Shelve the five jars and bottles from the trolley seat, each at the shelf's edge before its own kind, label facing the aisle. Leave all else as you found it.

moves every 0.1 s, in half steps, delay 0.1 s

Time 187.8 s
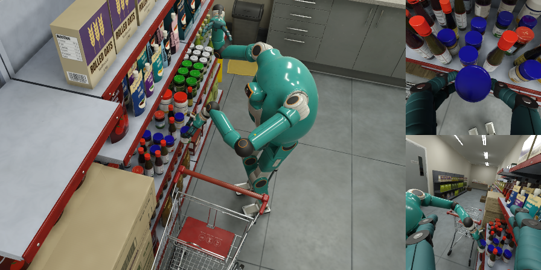C548 R528774674494506400402480505126t500425646i512574647m488574647e541843739 L490881603440580505509500600052t500535645i512466646m488466647e561836532

L491538570500510500500
L492532560
L494526553500502500500
L496520541
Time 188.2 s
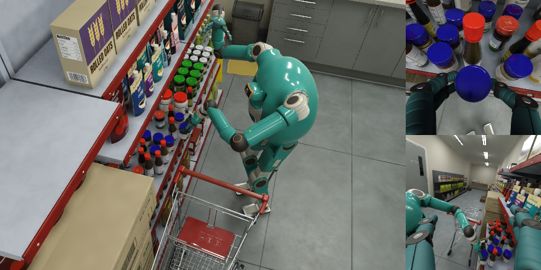C548 R528774674494506400402480505126t500425646i512574647m488574647e541843739 L487890618440580509515501599052t500535645i512466646m488466647e557841544

L495514528
L498508514
L500502506
hold
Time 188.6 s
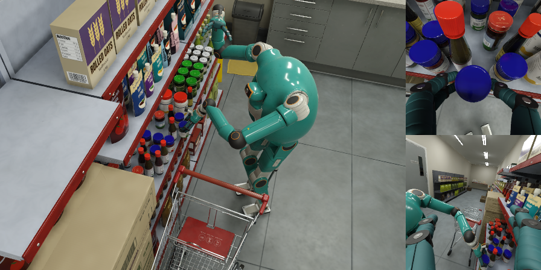C548 R528774674494506400402480505126t500425646i512574647m488574647e541843739 L487892623440580509516500599052t500535645i512466646m488466647e555843551

hold
L492506493
L483510488
L474508488
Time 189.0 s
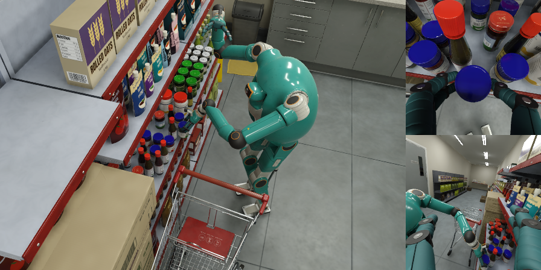C548 R528774674494506400402480505126t500425646i512574647m488574647e541843739 L485893623440580509516500599052t500535645i512466646m488466647e555843551

L471502491
L471498493
L471498493
L471498493
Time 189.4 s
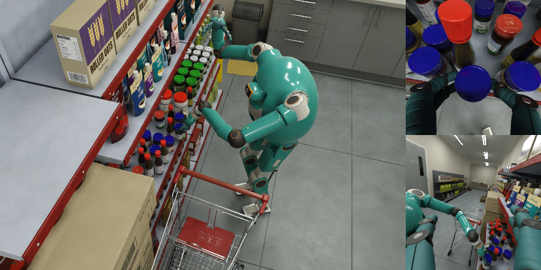C548 R528774674494506400402480505126t500425646i512574647m488574647e541843739 L479894621441580509516500599051t500535645i512466646m488467647e555842552

L475498494
L479498493
L484498497
L489500507
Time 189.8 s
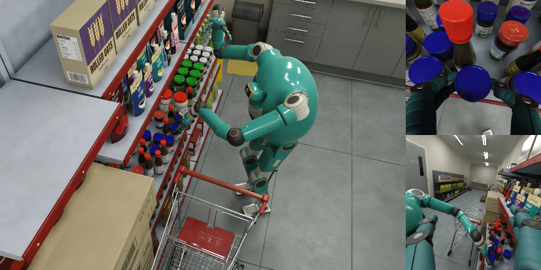C548 R528774674494506400402480505126t500425646i512574647m488574647e541843739 L474894619441580509516500599051t500535645i512466646m488467647e553841554

L493500521
L498508518
L501514511
L501516503
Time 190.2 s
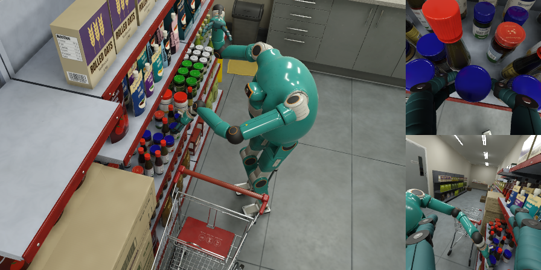C548 R528774674494506400402480505126t500425646i512574647m488574647e541843739 L473895622440580509516500599051t500535645i512466646m488467647e553841557

L499510502
L500506500
hold
hold
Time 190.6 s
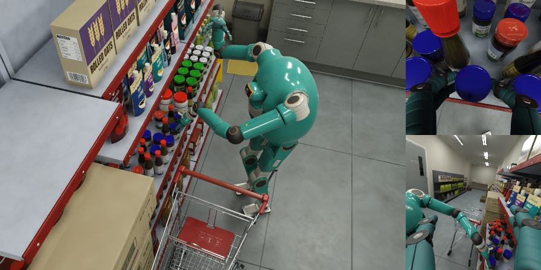C548 R528774674494506400402480505126t500425646i512574647m488574647e541843739 L473897623440580509516500599051t500535645i512466646m488467647e553841558

hold
Lt500486497i500511498m500510498
Lt500495499i500504499m500504499
Lt500501500i500499500m500499500
Lt500502500i500498500m500498500
Lt500503500i500497500m500497500
Lt500504500i500496500m500496500
L500498500t500506500i500494500m500493500
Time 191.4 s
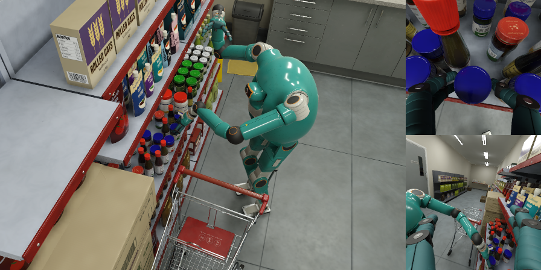C548 R528774674494506400402480505126t500425646i512574647m488574647e541844739 L473898623440580509516500599056t500537645i512464646m488464647e553842558

Lm500495500
hold
L501498498
L512482495
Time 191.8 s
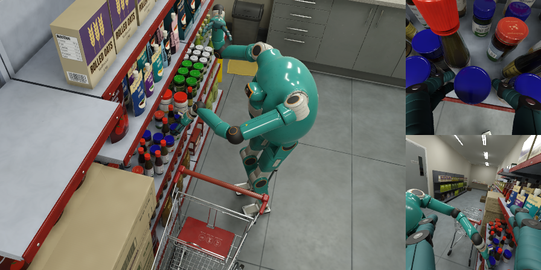C548 R528774674494506400402480505126t500425646i512574647m488574647e541843739 L473897623440580509516500599067t500543645i512459646m488459647e553842558

L530462492
L550448486501502503500
L565444479501504503500e518494436
L579446470502508507500
